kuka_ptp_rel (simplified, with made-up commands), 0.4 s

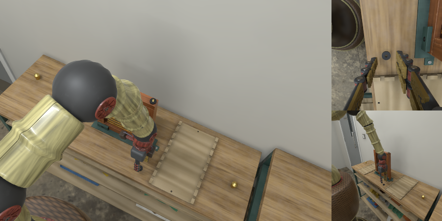R joints 15 13 48 99 0 20 74, 468 -112 59, 0 0 -100, 100 1 0, 42. Torso joints 249. Base. Camera 72 -278 1103, 54 15 -83, 42 -90 12

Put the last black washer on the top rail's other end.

PTP_REL {A1 0.16, A2 0.45, A3 0.28, A4 -0.21, A5 0.00, A6 -0.50, A7 -0.16}
